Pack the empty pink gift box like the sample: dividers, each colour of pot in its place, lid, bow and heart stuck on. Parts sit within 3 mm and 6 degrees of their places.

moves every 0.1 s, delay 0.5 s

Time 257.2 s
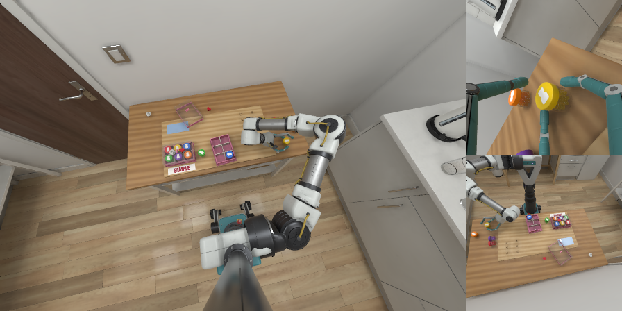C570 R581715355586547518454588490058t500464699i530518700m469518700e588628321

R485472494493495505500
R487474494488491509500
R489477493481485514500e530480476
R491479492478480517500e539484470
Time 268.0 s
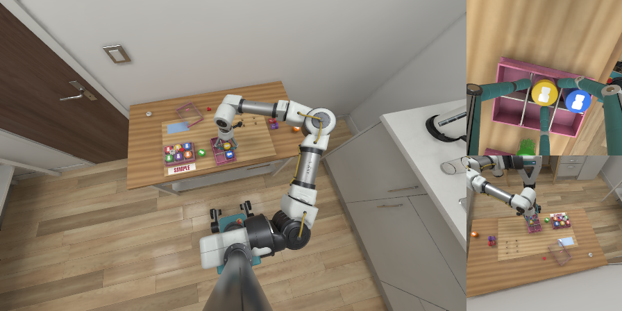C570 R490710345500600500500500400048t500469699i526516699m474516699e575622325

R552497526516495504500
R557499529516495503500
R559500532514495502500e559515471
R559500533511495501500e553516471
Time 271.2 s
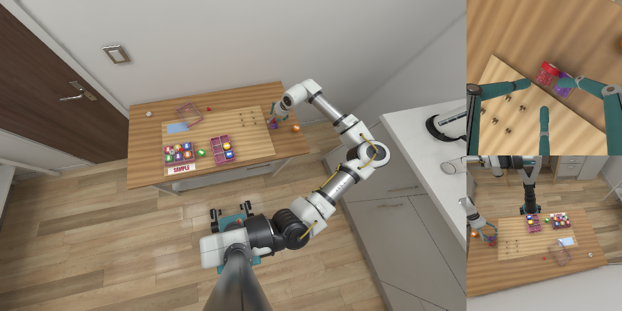C570 R559704388493596528522529407049t500469699i527515699m473516699e620634299

R501528517
R500525512e493506509
R499520507
R499511503
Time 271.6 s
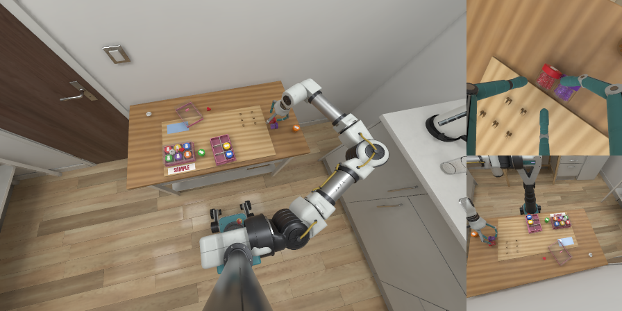C570 R559706391493596528522529407063t500461699i533519699m467519699e619634300

R499505501
hold
hold
hold
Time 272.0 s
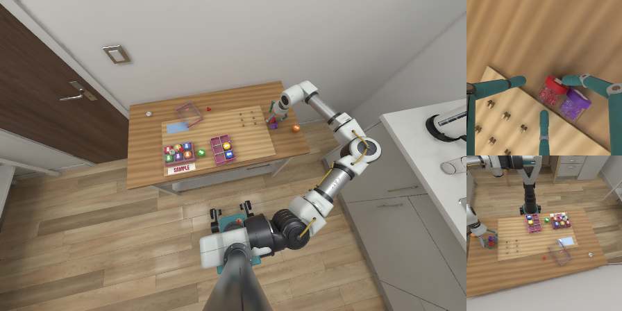C570 R560713396493596528521528406065t500460699i534519699m466520699e616637303

hold
Rt500505500i495497500m504497500
R499498498501501499500t500511500i490495500m509495500
Rt500501500i499500500m501500500
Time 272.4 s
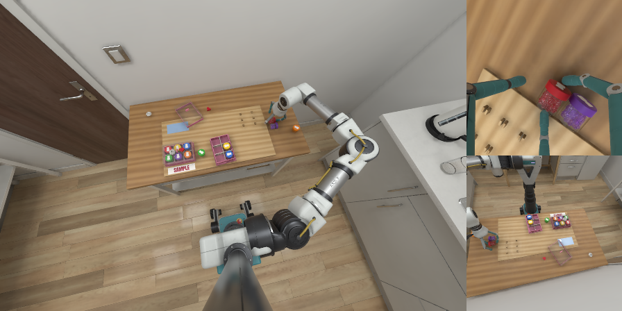C570 R560718398493596528521529406065t500460699i534519699m466520699e615637304

Rt500505499i494496498m507496499
R499498499t500508498i488493497m512493497
Rt500513498i484491497m516491497
hold
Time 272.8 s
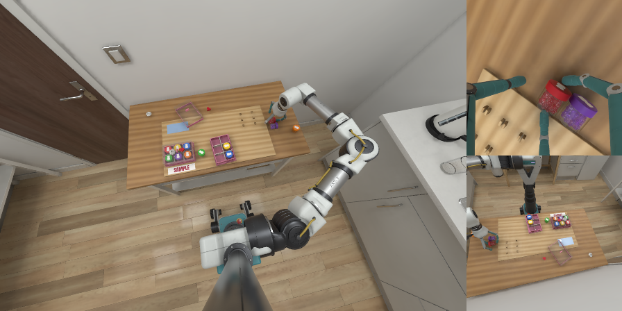C570 R560718398493596528521529407065t500460699i534519699m466520699e615637304

Ri487496497
hold
Rt500494502i498505501m502504501
Rm503504501
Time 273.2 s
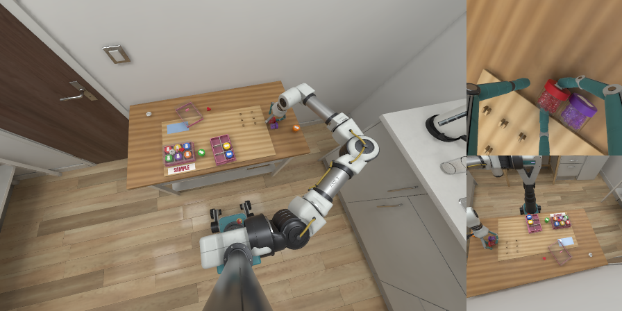C570 R560718398494596529520529407047t500470698i527514698m473514699e615637304

Rt500495502i498506501m504504501
Ri496503500m505502500
hold
Rm506500499
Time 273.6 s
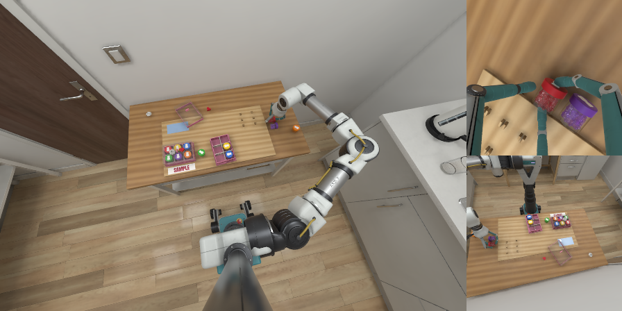C570 R560718398494596529520529407039t500478697i526510699m474511699e615637304

Ri495500499
R499499499i494500499m507499499
R499498501i494499499
R498496505500499501500i493499499m507498499
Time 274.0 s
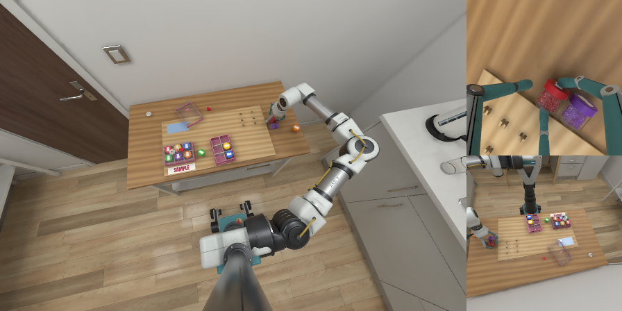C570 R560718398494596529520529407047t500472699i527515700m473515700e615637304

R497496511m508498498
R496496516
R496497520500500500500i492498498m509498498
R495498521m509498498
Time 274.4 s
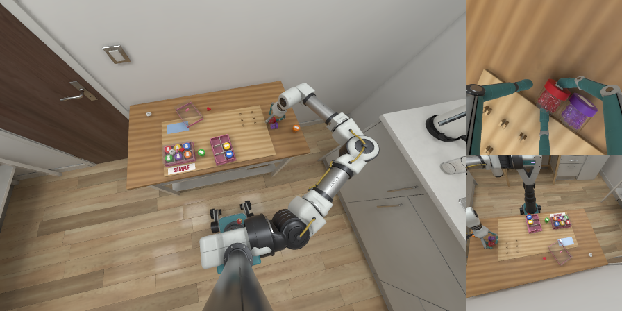C570 R560718398494596529520529407047t500472699i527516700m473516700e615637304

R496500517i491497498
R497502512i490497498m509497498
hold
Ri489497498m510497498
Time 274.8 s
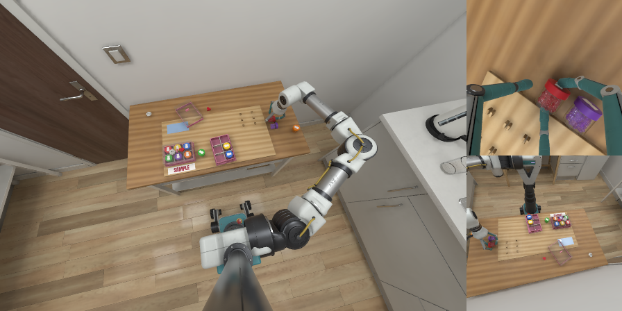C570 R560717400493596529521529407046t500472699i527516700m474515700e613637306

R499499500
Rm511498498
Ri489498497
Ri488498497m512498497
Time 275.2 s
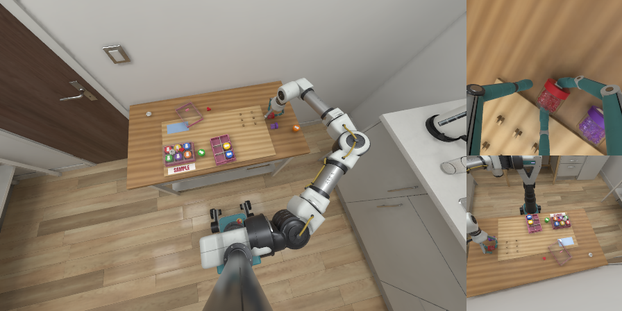C570 R559717407494596528521529406046t500472699i527515700m474515700e609637310

Rt500497500i491500498m509499498
Rt500491500i497503498m504503498
Rt500491500i499504498m502504498
Ri499504499m501504498
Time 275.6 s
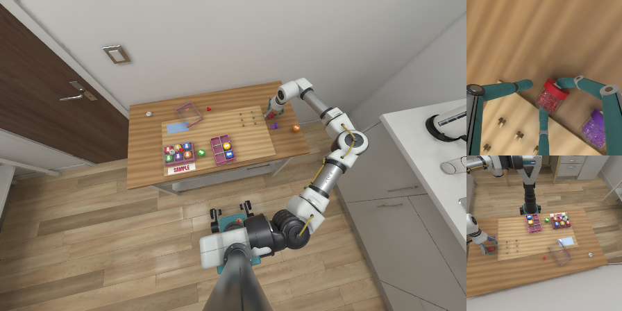C570 R558718408494596528520529407045t500472699i526514700m474514700e609637310

Ri500503500m500503499
Ri501502500m500502500
Ri502502500m499501500
Ri502501500m498500500
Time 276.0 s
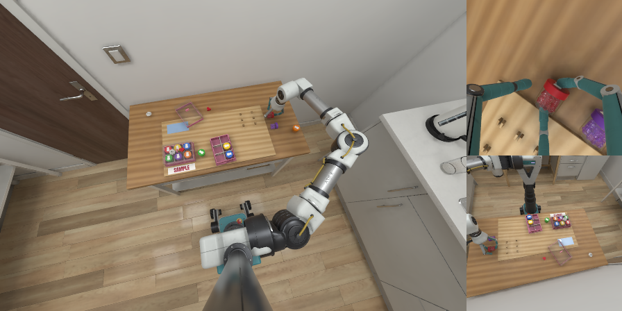C570 R558718408494596528520529407048t500469699i526515699m473515700e609637310

Ri503499501m497500501
Ri503499501m497499501
Rm497499501
hold
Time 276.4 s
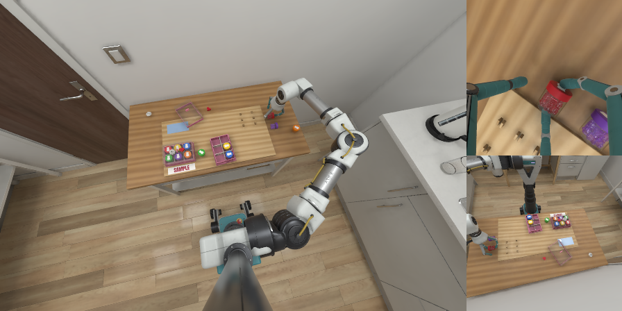C570 R558718408494596528521529407057t500463699i528519698m472519698e609637310

Ri501500500
R499498498
R499493497
R500486495
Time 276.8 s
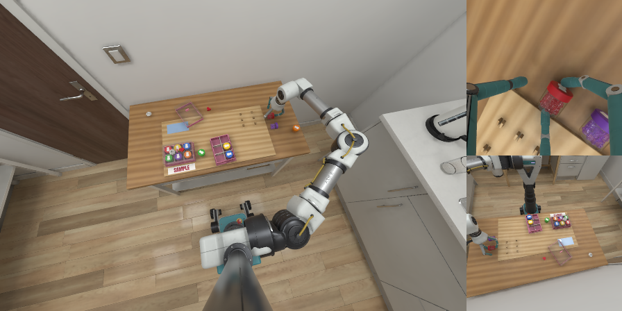C570 R558718408494596528520529407060t500463699i531519699m469520699e609637310

R501476492
R501468490500501500500
R502469488499504501500
R503473488497509503500
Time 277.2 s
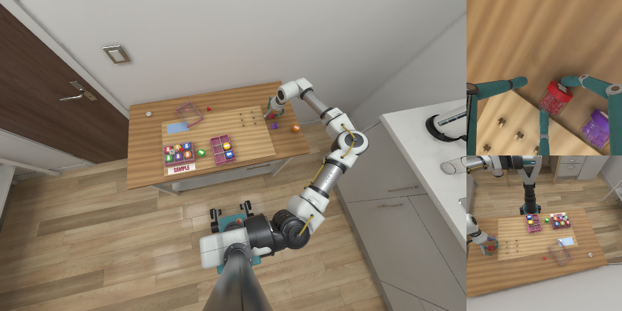C570 R558718408494596528520529407061t500463699i532519699m468519699e609637310

R505482487495517506500
R507489486493524508500
R508495485491531510500
R508498484489535510500
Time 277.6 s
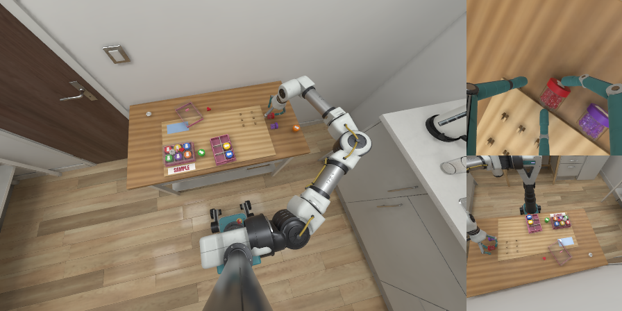C570 R559712406494596529520529407061t500463699i532519699m468518699e610636309

R508499484488538510500e502500498
R509500484487539510500e501499498
R509499484487539509500
R510500483487539508500
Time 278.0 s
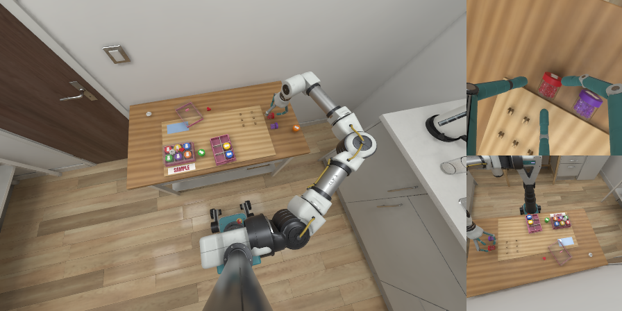C570 R560706402493596526505526404061t500463699i532519699m468518699e612634307

R509499484486539507500
R510500483486540506500
R509500484486540505500
R509500484486538504500
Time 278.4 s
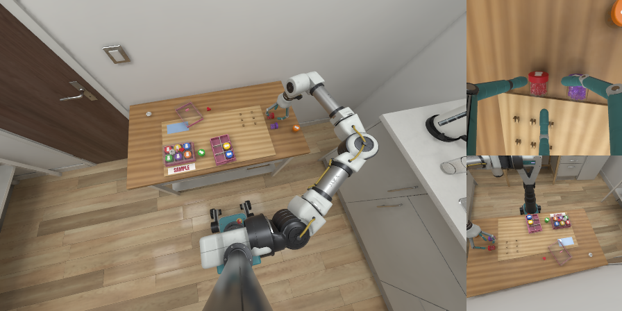C570 R563706397490598517466513407061t500463699i532519699m468518699e613634306

R508499485487534503500
R507499487489530502500
R505499490491523501500
R503499493494517501500
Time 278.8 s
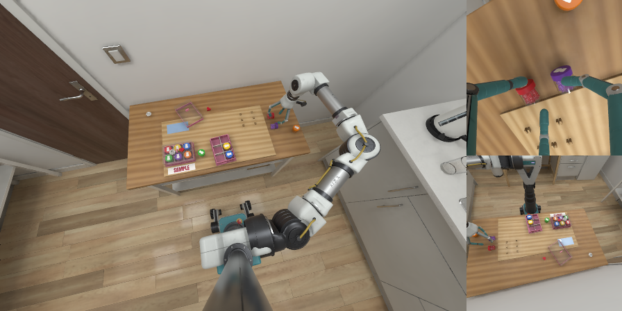C570 R566706392487599508430496429061t500463699i532519699m468518699e614634305

R501499495
R500499497498505500500e498499501
hold
hold
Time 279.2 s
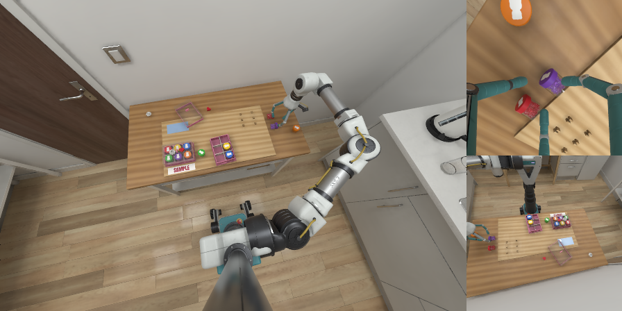C570 R569707387484599499409485462061t500463699i532519699m468518699e614634304

hold
hold
R499503498t500502500i498499500m502499500
R498508498t500504499i495497499m505497499
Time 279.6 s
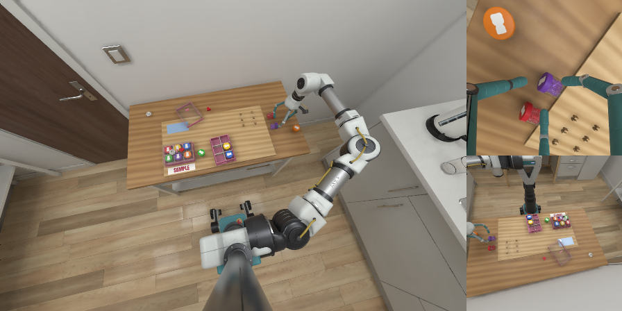C570 R570707385483599496404483477061t500463699i532519699m468518699e615635304

R497516497t500501500i499499500m501499500
R496521497
R495524497
R494524497
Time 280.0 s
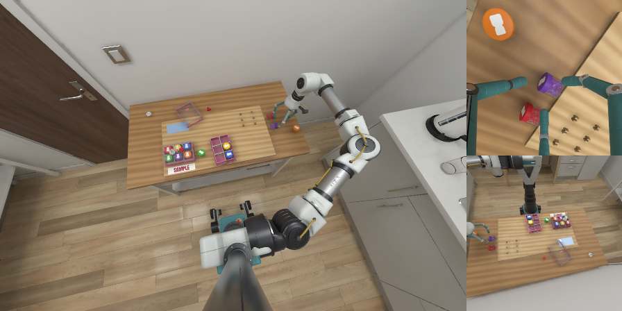C570 R570707385483599496404483477061t500463699i532519699m468518699e614634304

R495521498
R496516498
R497510498
hold
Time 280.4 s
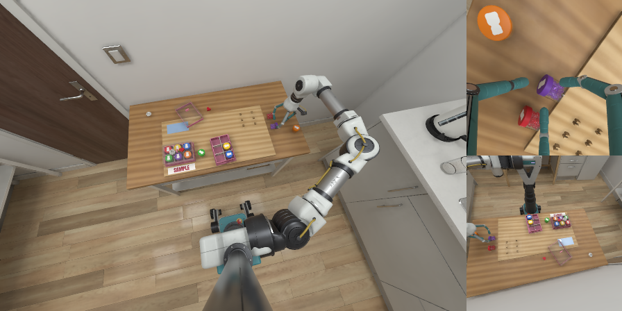C570 R569710385484599496404483477056t500465699i530517699m471517699e614635305

hold
hold
hold
Rt500505500i496497500m505498500
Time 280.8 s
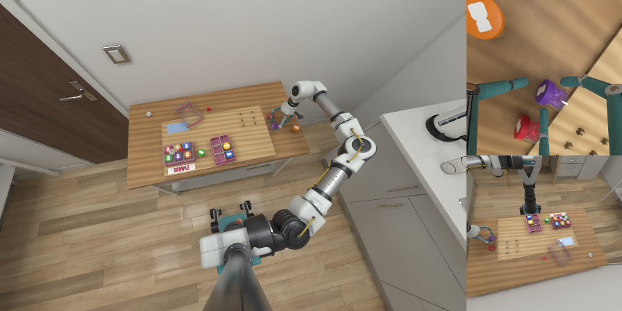C570 R568718385484599495404483477058t500464699i531518699m469517699e614638305

R500498499500500501500t500510500i491495500m509495500
Rt500504499i495497499m505497499
Rt500501500i499500500m501500500
Rt500500501i499500500m501500500
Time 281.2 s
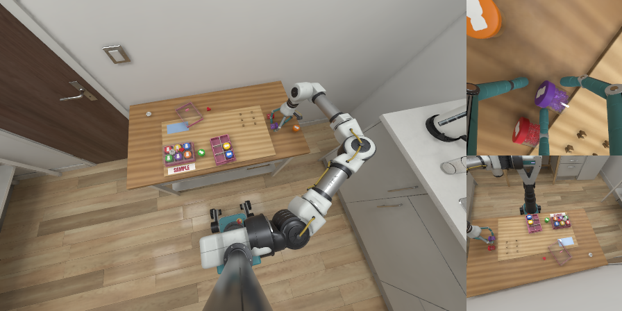C570 R567720385484599496404483477058t500464699i531518699m469517699e614638305

Rt500506499i494497499m506497499
Rt500510497i488493497m512493497
Rt500511497i485492496m515492496
hold
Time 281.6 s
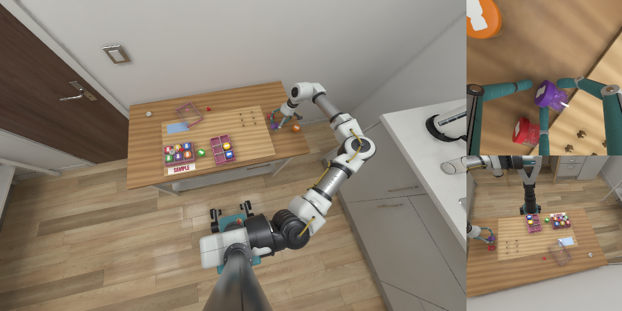C570 R567720385483598496404482477044t500472699i526514699m475514699e615639305

hold
Rt500492503i498503501m502504501
Rt500490503i497504501
Rm503505501
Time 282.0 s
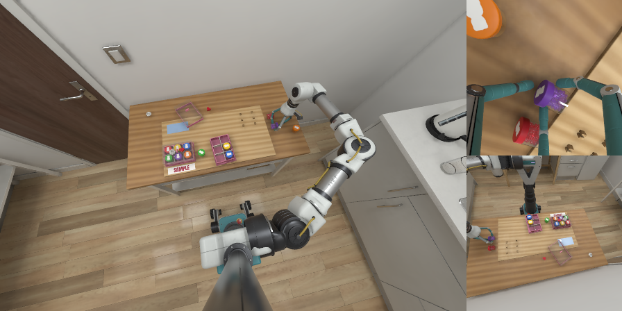C570 R567720385483598496404482477039t500476698i525512699m475512699e615639305

Rt500499500i495502500
Rm505501500
Ri494500500
Ri494500499m506499499
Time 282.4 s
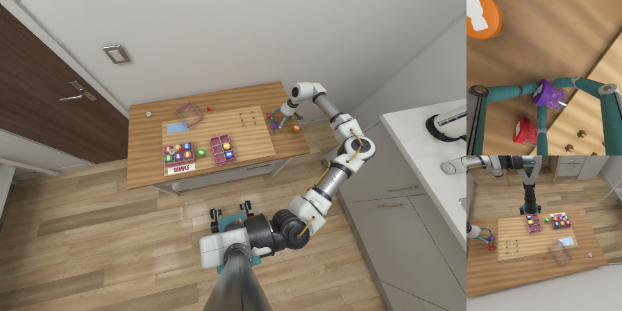C570 R567720385483598496404482477035t500481697i524510699m476510699e615639305

Ri493499499
Rm507498498
R498497498i493499498
R498496498i492498498m508498498
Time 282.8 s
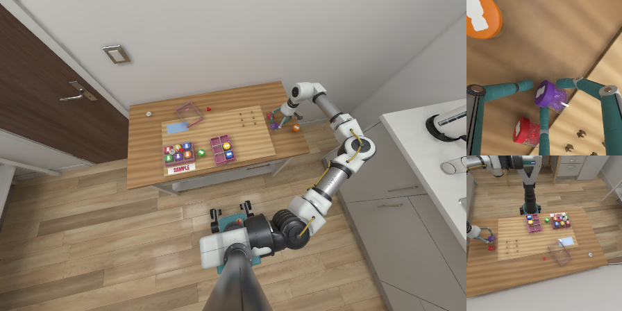C570 R568720385483598496404482477043t500474699i525514700m475515700e615639305

R499495498m508498498
R499493499i491498498
R500491499m509498498
R499489499i490498498m509498498
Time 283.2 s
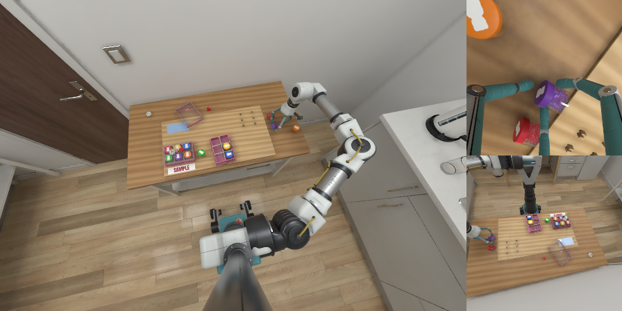C570 R568720385483598496404482477042t500474699i525514700m475515700e615639305

R499490499m510498498
hold
Ri489497497m511497497
hold
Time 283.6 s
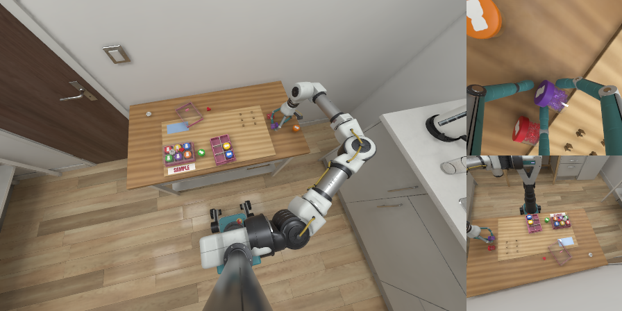C570 R567719385483598495404482477041t500474699i524514700m476514700e615638305

Ri488497497
Rm512498497
hold
R499493498i487498497
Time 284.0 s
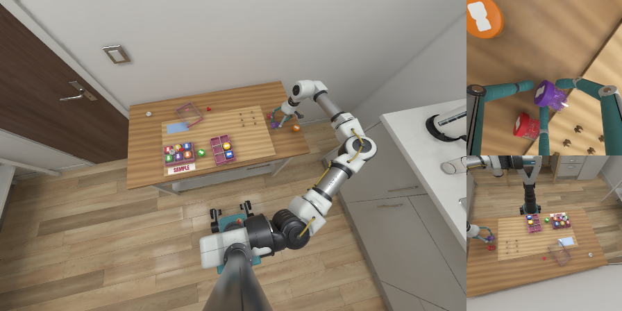C570 R567717385483598496404482477041t500474699i524514700m476514700e615638305

R499486498501499499500m513498497
R499475498
R499465497501500497500i486498497
R499461493502500491500m514498497e495478498
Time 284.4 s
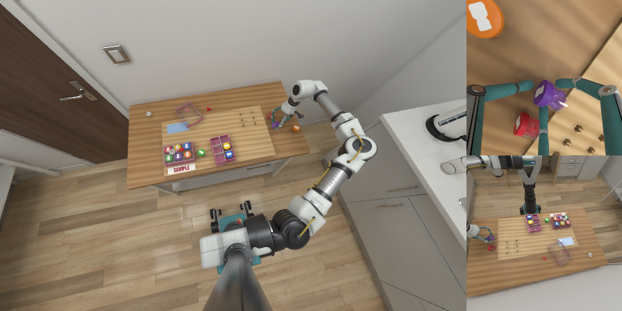C570 R567716385483598496404482477040t500474699i524513700m476512700e615638305

R499462488504500484500
R499470482505500476500
R499478479507500471500i485498496m515498497
R500487477507500467500
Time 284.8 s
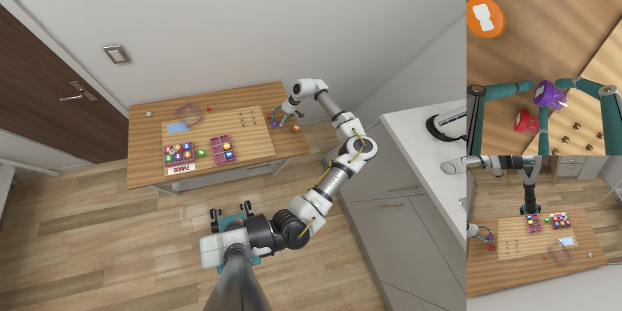C570 R567713385483599496404483477040t500474699i524513700m476512699e615637305

R501493476508500466500i484498496m515499497e483482508
R501497476508500465500m516499497e478485513
R501499476508500465500
R501500476509500465500
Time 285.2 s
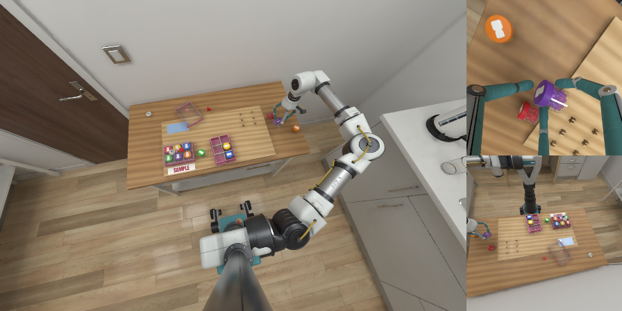C570 R568702382496600499403496476040t500474699i524513700m476512699e613629303

R501500476509500465500i484498496m517497496
R502501476509500465500i483498496
R502502477508500466500
R502509479507500470500m518497496
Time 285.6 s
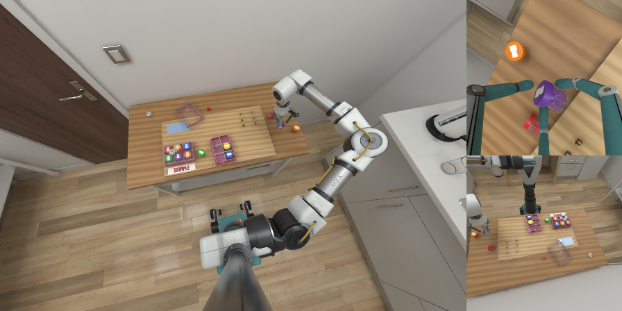C570 R571699376531595507408532477040t500474699i523513699m476513700e609621305

R501518483506500475500e460507525
R501528487504500481500i482498496m518496496e465515524
R501536491503500487500e471521522
R501534494m519496495
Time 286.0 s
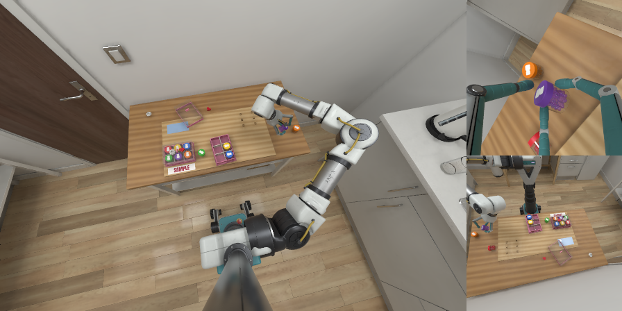C570 R574699369564576516427565482040t500474699i523513699m476514700e599616311

R500528496
R500518497i481497496
Rm520496495
R499503498500500500500
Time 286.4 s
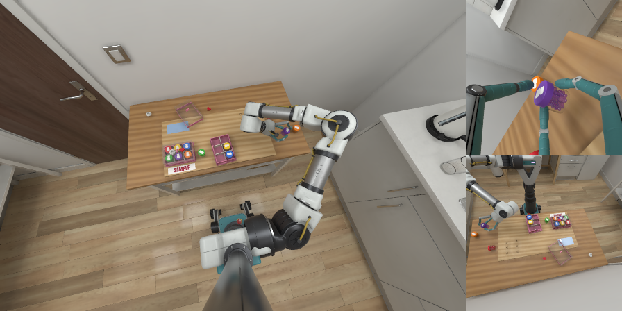C570 R577702364583553520449585487040t500474699i523513699m476514700e586617318

hold
Ri480497495
hold
Rm520495494
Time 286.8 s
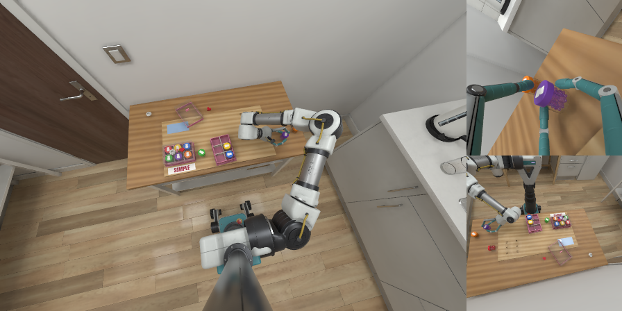C570 R577711363586547521455588489040t500474699i523513700m477513700e581623322

R499499499i479497495m521495494
R499501500
R499502500
R500503499i478497494
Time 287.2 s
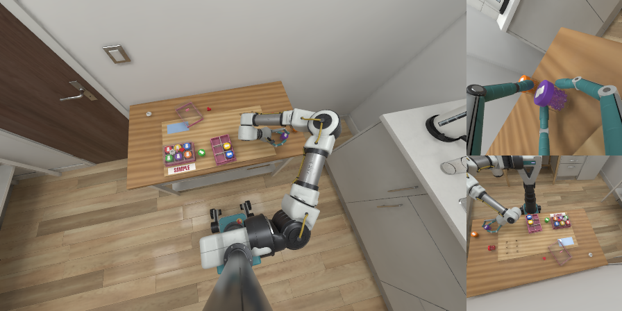C570 R577712363586547521455588489040t500474699i524513700m477513700e581623323

R500503499
R500503499m521496494
R499502499m522496494
R499501499i477496494
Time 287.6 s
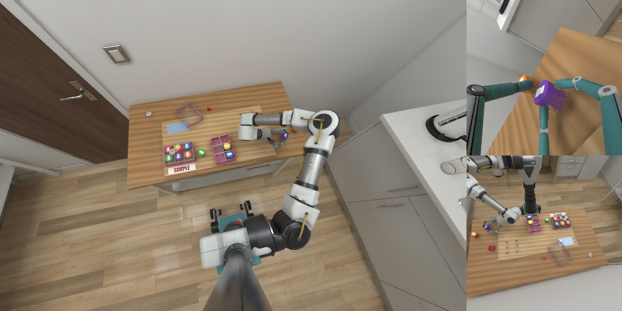C570 R577713363586547521455588489040t500474699i524513700m477513700e581623323

hold
hold
Rt500498500i479497494m520497494
R499499499t500492500i484501494m515501495
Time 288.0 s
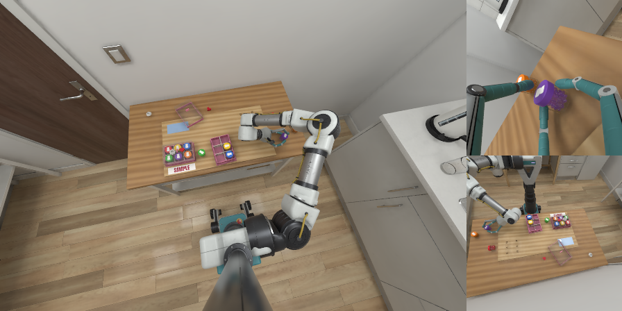C570 R577714363586547521455588489039t500474699i523513700m477513700e581624323

Rt500491500i487503495m512503496
Rt500493500i489503495m511503496
Ri490502497m510502497
Ri492501498m509501497
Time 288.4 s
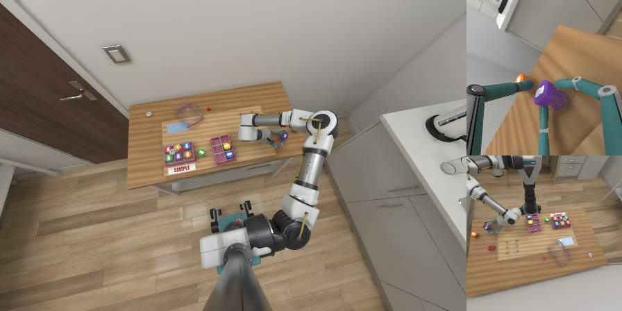C570 R577715363586547521455588489039t500474699i523513700m477513700e581625323

Ri493501499m507501498
Ri494501499m506501498
Ri495501499m505501499
Ri497501500m504500500
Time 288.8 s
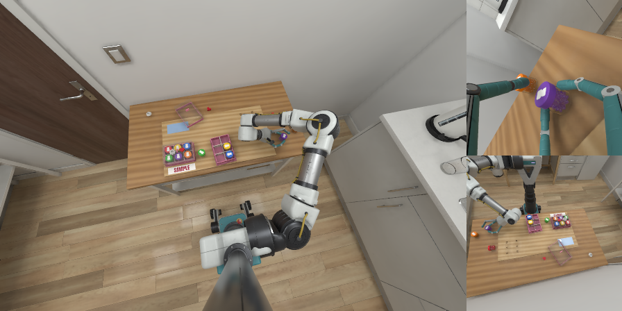C570 R577715363586547521455588489048t500465699i523516698m476516698e581625324

Ri498501500m503500500
Ri499501501m502500501
Ri500500501m501500501
Ri501500501m500499501
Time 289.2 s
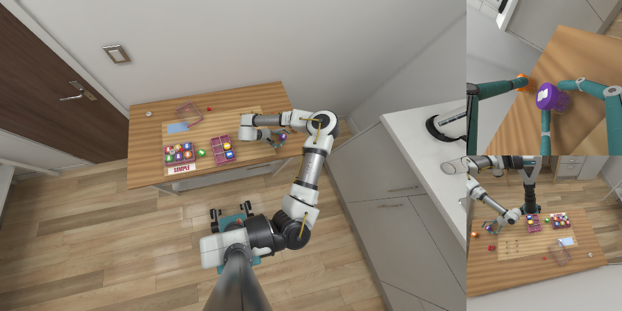C570 R577715363586547521455588489050t500465699i524517698m475518698e581625324

Ri501499500m499499500
Ri502499500m499499500
R497494498i503500500m497500500
R494489497i504500500m496500500
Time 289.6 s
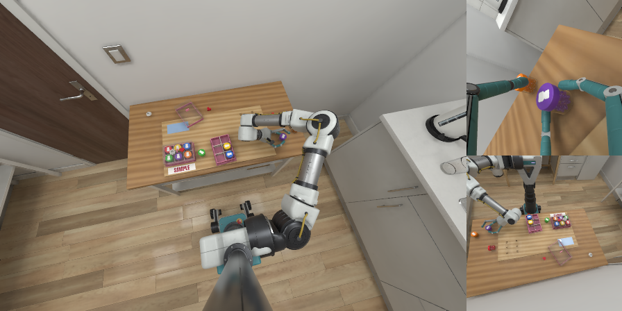C570 R577715363586547521455588489052t500465699i525518698m475518698e581625324

R490481496
R487475495499500501500
R485473495497498505500
R485473495495495509500
